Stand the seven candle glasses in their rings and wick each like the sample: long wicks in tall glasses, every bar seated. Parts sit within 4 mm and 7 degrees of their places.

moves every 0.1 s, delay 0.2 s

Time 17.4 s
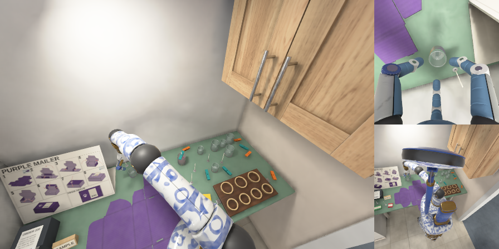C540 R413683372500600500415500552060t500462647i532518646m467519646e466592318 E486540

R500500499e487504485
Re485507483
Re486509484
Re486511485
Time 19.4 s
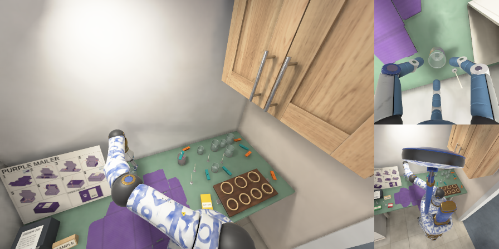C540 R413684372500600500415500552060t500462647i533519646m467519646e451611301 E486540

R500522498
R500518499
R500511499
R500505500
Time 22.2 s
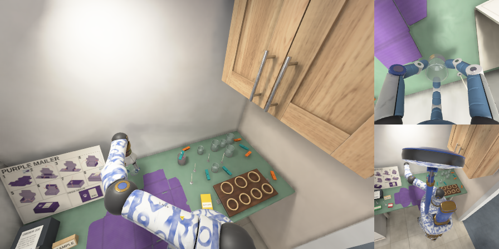C540 R420682368499600500417499556040t500472646i524514646m475514646e448605290 E486540

R563487479499509499500e500478474
R564492480499509499500e501482480
R565495480499510498500e502485486
R566497482500510498500e503487491
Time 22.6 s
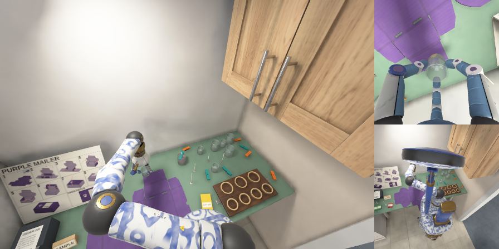C540 R445675359499600500424499566040t500472646i524514646m475514646e448594279 E486540

R566498483500509499500e504489498
R566498484499509499500e504490504
R566498485499510499500e505490511
R566498486499510498500e506492517
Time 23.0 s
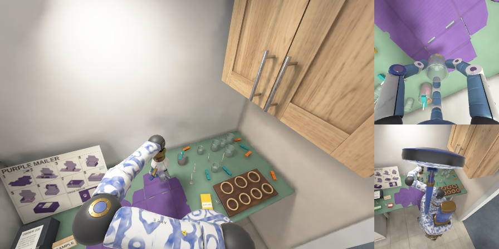C540 R476674351499600500435499576040t500472646i524514646m475514646e449589277 E486540

R567498488500509499500e507493524
R568498488500509499500e510494532
R568498490500510499500e513494538
R568498491499510499500e518495545
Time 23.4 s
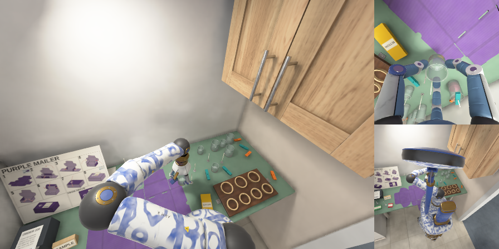C540 R503673345499600500446499584040t500472646i524514646m475514646e453585287 E486540

R568498492499509499500e523496550
R569498492500509498500e530497553
R569498493500510498500e536498554
R569498494500510499500e544500555
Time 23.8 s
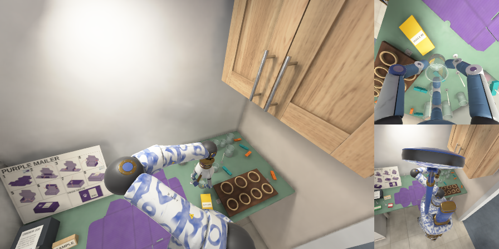C540 R527673341499600499456500590040t500472646i524514646m475514646e463582307 E486540

R569499496500510499500e550501553
R570498497500510499500e555503550
R570498497500509499500e559504544
R570499498500509499500e562506538
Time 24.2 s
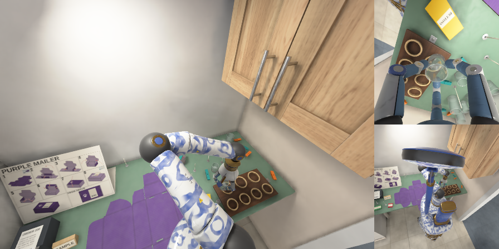C540 R555673339499600499469500595040t500472646i524514646m475514646e483582329 E486540

R569501499500509499500e563509532
R564505500500509499500e560512526
R558510500500508499500e555515520
R541516501500506499500
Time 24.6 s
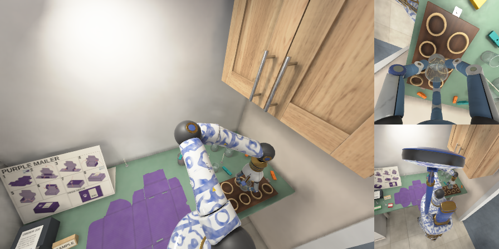C540 R586673338499600499483501599040t500472646i524514646m475514646e509586343 E486540

R524519501
R510513501
R503505500
R501501500501500499500
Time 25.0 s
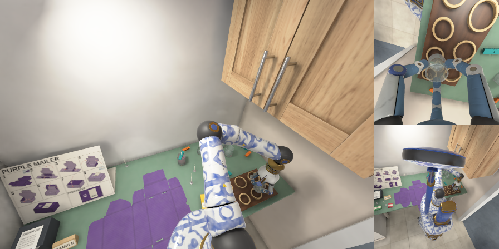C540 R598680338499600499489501599040t500472646i524514646m475514646e522591347 E486540

R500500500
hold
Ri486494495m512492495
R500503499
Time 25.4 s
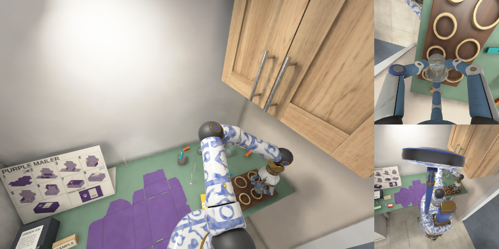C540 R598680338500600499489501599040t500472646i524514646m475514646e521591347 E486540

R500508499
R499511498
R499511498
R499510498
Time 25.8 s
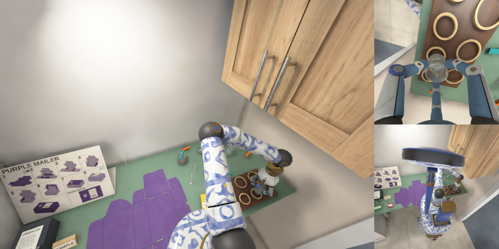C540 R598683337500600499489501599040t500472646i524514646m475514646e522592347 E486540

R500511498e500509503
R500511498
R500511500
R500510500
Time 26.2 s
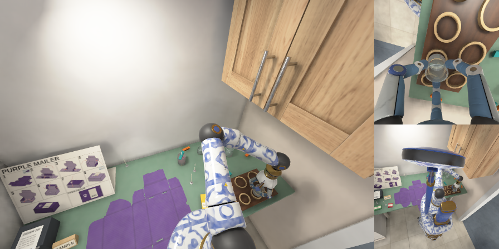C540 R598688337500600499489501599040t500472646i524514646m475514646e523595348 E486540

R500508500
R500505500i488492495m513494495
hold
hold
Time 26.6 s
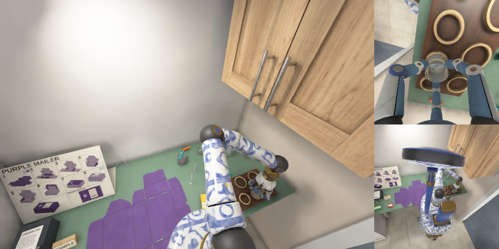C540 R598691337500600499489501599040t500473646i524514646m475514646e524597349 E486540

R500500500t500506498i493496497m507496497
R500499500t500501500i499500500m501499500
Rt500499500i500501500m499500500
Rt500498500i501501500m499500500
Rt500498500i501501500m498501500
R500498500t500497500i502501500m498501500
R500491500t500492500i507504500m493504500
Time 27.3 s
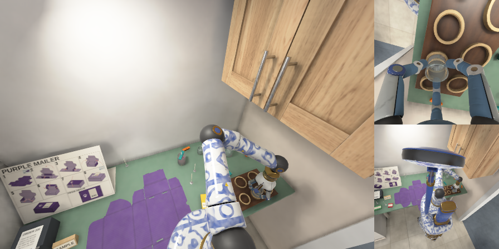C540 R598691337500600499489501599045t500470646i526516646m473515646e523596349 E486540

R499483502500501500500t500487500i511506500m489506500
R496480512500502500500i510505500m492505500e489493497
R493482526500503500500m495503500e484498498
R489487542499504500500e482501498
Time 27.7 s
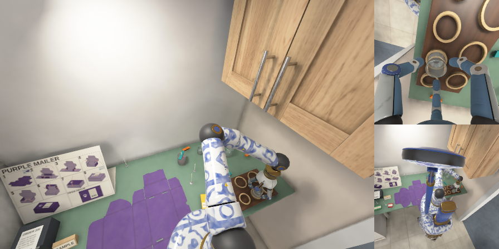C540 R597684340500600500491500600068t500457646i536521647m463521646e521593348 E486540

R486492555500505500500t500499500e483504499
R483495562500506500500e485508500
R482496564500507500500e490510501
R483496564501507500500e495512502
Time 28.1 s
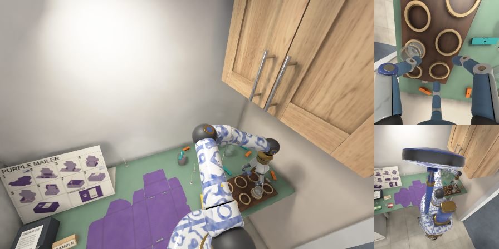C540 R591681363500600499498501600071t500456646i538522646m462522646e514595347 E486540

R483496565501507500500e501512503
R483497565501506500500e507513504
R483497565501506500500e514514505
R484497561502506500500e518514505
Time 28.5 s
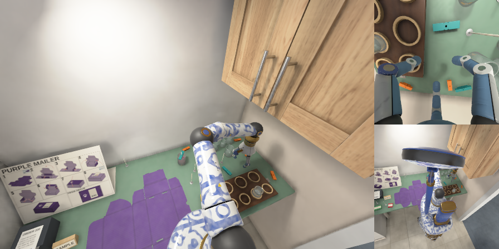C540 R584679387501600498507502600071t500456646i538522646m462522646e515601349 E486540

R486497555502506500500e523514505
R489498543502505500500
R493499529501503500500
R496499515
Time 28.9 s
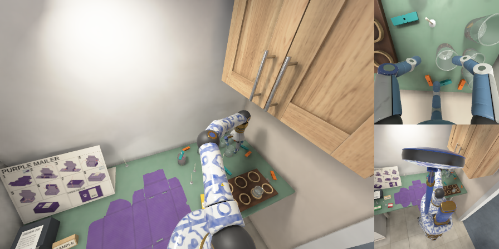C540 R578678410501600499515501599071t500456646i538522646m462522646e523607350 E486540

hold
hold
hold
hold
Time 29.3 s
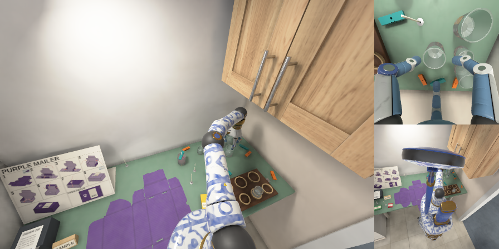C540 R577678414501600499516501599071t500456646i538522646m462522646e526608351 E486540

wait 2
R501501500
hold
R500500500
hold
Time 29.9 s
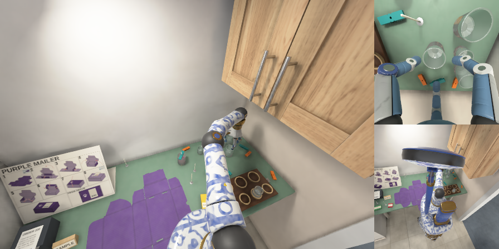C540 R578678414501600500516500599071t500456646i538522646m462522646e526608351 E486540

R499500499
R498505497
R496510494501500500500
R495517494
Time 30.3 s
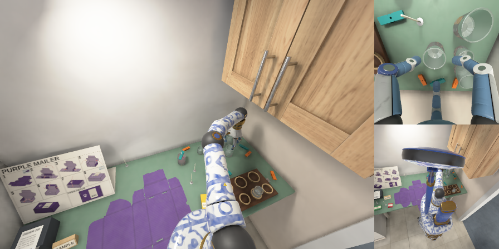C540 R577679413501600500516500599071t500456646i538522646m462522646e525608351 E486540

R496521495
R498520498
R499514499
hold
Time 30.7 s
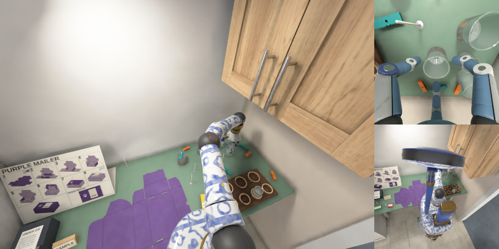C540 R576687411501600500516499599071t500456646i538522646m462522646e522610351 E486540

R500502500
R500500500
hold
Rt500503500i498499500m502499500
Rt500505500i496498500m504498500
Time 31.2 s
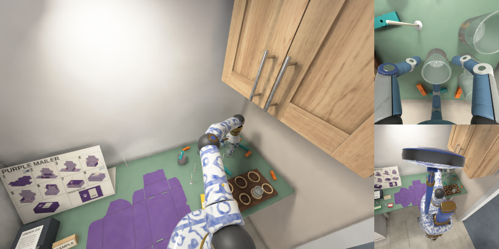C540 R576689411501600500516499599071t500456646i538522646m462522646e522611351 E486540

Rm504498500
Rt500505500i496498500m504498500
Rt500505500i496497500m504498500
Rt500505500i496497500m504498500
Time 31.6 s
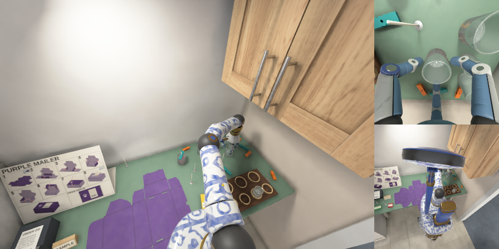C540 R576689411501600500516499599061t500462646i534520647m466519647e522611351 E486540

Rt500505500i496497500m504498500
Rt500499500i496498500m504498500
Rt500502499i498499499m502499499
Rt500506498i492496498m507496498
Rt500511497i488493496m512493496
Rt500512497i486492495m514492495
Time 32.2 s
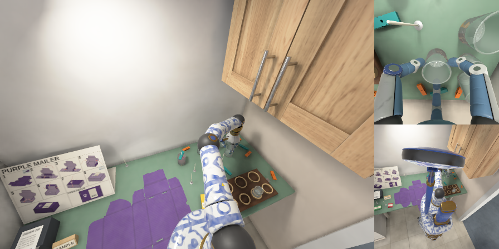C540 R576689411501600500516499599053t500466646i530517646m470517646e522611351 E486540

hold
R500497500m513492496
R500493499
R500486496e495493499
R501479490e490489498
R503473475e482481496
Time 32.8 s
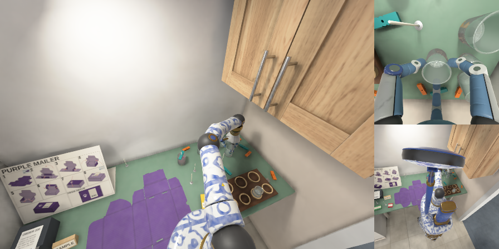C540 R576687411501600500516499599052t500466646i530517646m470517646e521610351 E486540

R504473458e473474492
R505479444e470474490
R505487436e472477489
R506495432e479480490
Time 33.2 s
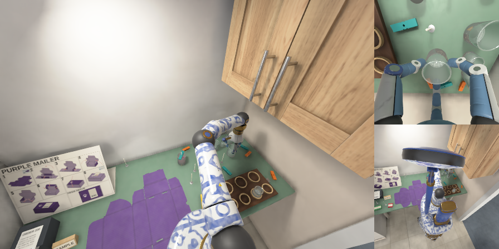C540 R577677398501600501516499599052t500466646i530517646m470517646e511600348 E486540

R507499431i487491496e484484491
R507501434e489488493
R505505441e494491495
R503509457e499496498
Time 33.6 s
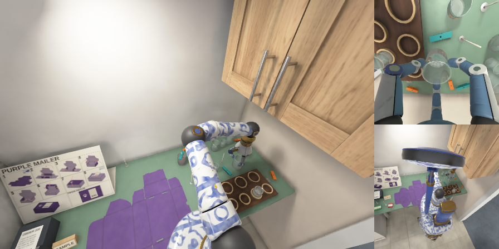C540 R579675370501600501516498599052t500466646i530517646m470517646e503593344 E486540

R502512474e502502501
R502509488
hold
hold
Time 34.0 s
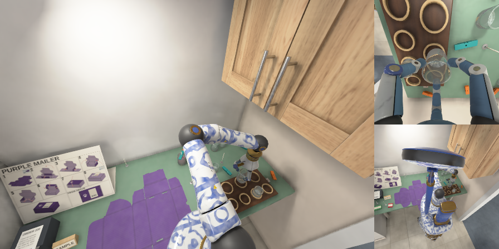C540 R581679354501600500516499599052t500466646i530517646m470517646e503592343 E486540

hold
R500504500
R499508499
R499510499
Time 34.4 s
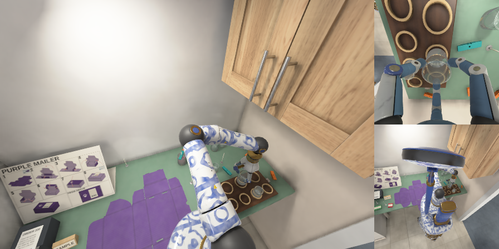C540 R581680354501600500516500599052t500466646i530517646m470517646e503592344 E486540

R499510500
R500509500
R501508500
hold
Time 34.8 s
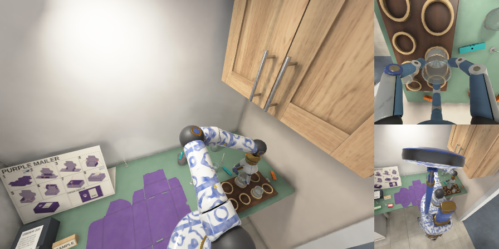C540 R580684354501600500516500599052t500466646i530517646m470517646e504594344 E486540

R500501500
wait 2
Rt500506499i493495498m507496498
R500500500t500500499i499500500m501500500
Rt500499500i501500500m499500500
Rt500499500i501501500m499501500
Rt500498500i502501500m498501500
R500498500t500497500i502501500m498501500
R500491501t500492500i506504500m494504500e496500499
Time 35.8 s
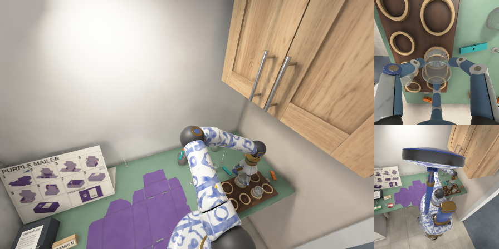C540 R581685354501600500516500599058t500463646i532518647m468518646e504595345 E486540

R499482503500501500500e494495497
R495476511500503500500
R490474523500507500500m498501500
R484478539500511500500e489498495
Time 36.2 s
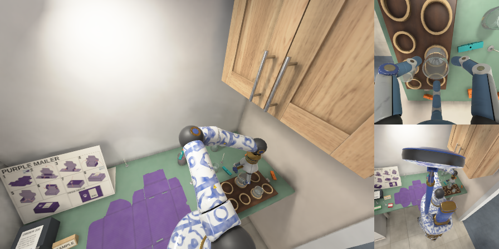C540 R580679356501600500518500598070t500456646i537522647m463522646e502593343 E486540

R478485551500514500500e490507498
R476493558500515500500e493512501
R475499560500516500500e499514504
R474502560501516501500e504516506
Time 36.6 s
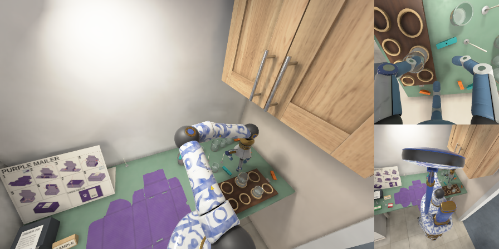C540 R571672379502600499538500592071t500456646i538522647m463522646e498594342 E486540

R474504561501517501500e510517508
R475505560501517500500e515516509
R476505560502516500500e520517510
R477505557502515501500e527520511
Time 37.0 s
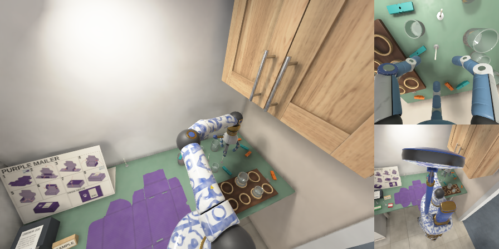C540 R560673404502600499559500581071t500456646i538522647m463522646e502601346 E486540

R480507550502513501500
R485510536502510501500
R490511522502506501500
R495507511
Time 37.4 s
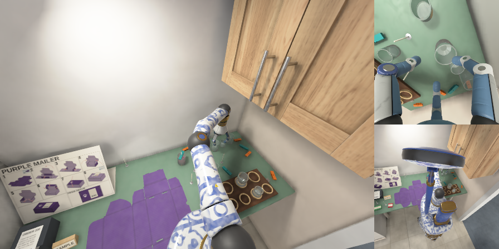C540 R552677422501600499572500569071t500456646i538522647m463522646e514609350 E486540

R499503504501501501500
hold
hold
R501506501
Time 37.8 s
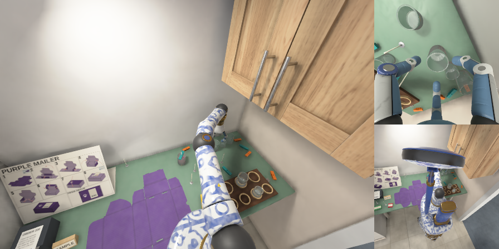C540 R552678424500600500573500568071t500456646i538522647m463522646e517610350 E486540

R502513502
R502519501
R500521500
R500519500
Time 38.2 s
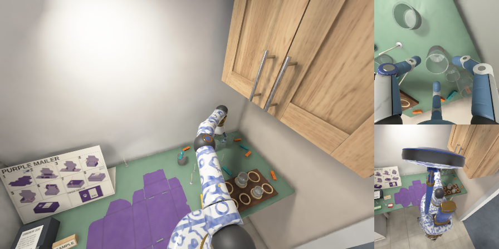C540 R552683424500600500573500568071t500456646i538522647m463522646e518613351 E486540

R500514500
R500507500
hold
hold
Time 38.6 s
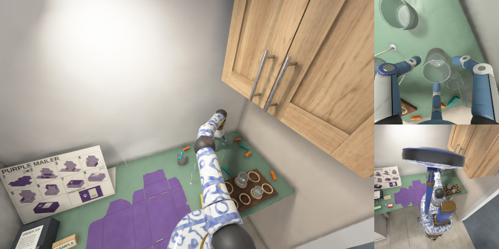C540 R552689424500600500573500568071t500456646i538522647m463522646e518616351 E486540

hold
Rt500505500i496497500m504497500
hold
Rt500505500i496497500m504498500
Rt500505500i496498500m504498500
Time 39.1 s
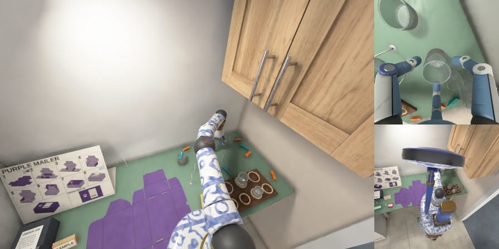C540 R552689424500600500573500568065t500460646i535520647m465520646e518616351 E486540

Rt500505500i495498500m504498500
Rt500505500i495498500m504498500
Rt500499500i496497500m504498500
Rt500501500i498498500m502499500
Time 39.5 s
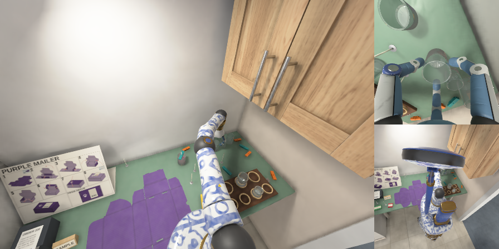C540 R552689424500600500573500568055t500465647i531518647m469518647e518616351 E486540

Rt500506499i493495498m507496498
Rt500512497i487493496m512493496
R500498500t500512496i486492494m514492495
R500496500i486492495
R500490499
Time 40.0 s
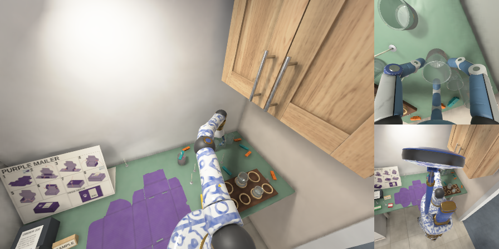C540 R552688424500600500573500568052t500466646i529517646m470517646e518616351 E486540

R500484498
R499473493e487487497
R497460486
R496453475
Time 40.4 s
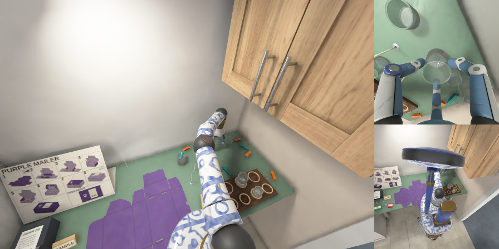C540 R552682423500600500573500568052t500466646i529517646m470517646e515612350 E486540

R495455460
R495463447e452468478
R496474439e453475475
R499484435e459478474
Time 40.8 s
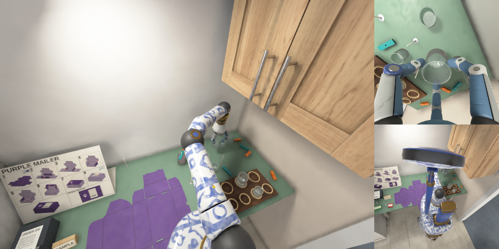C540 R550665408500600501573499568052t500466646i529517646m470517646e499598344 E486540

R501492434e466481475
R504498433e472485477
R508502433e478487480
R511508433e484491485
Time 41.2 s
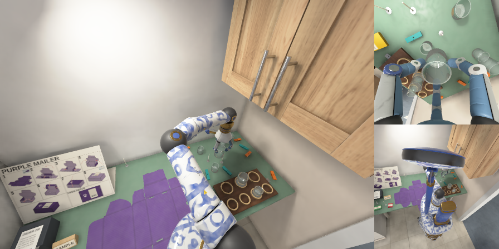C540 R551661377500600502573499568052t500466646i529517646m470517646e484590333 E486540

R513514435e490494490
R514523443e496500497
R513532455e503507505
R510534469e504512509
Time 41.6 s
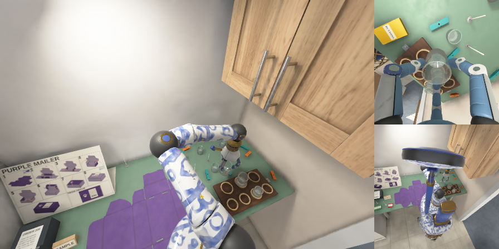C540 R555667355500600501573499568052t500466646i529517646m470517646e479587329 E486540

R505530483e503512508
R502520493e502510506
R501509498500500500500
hold
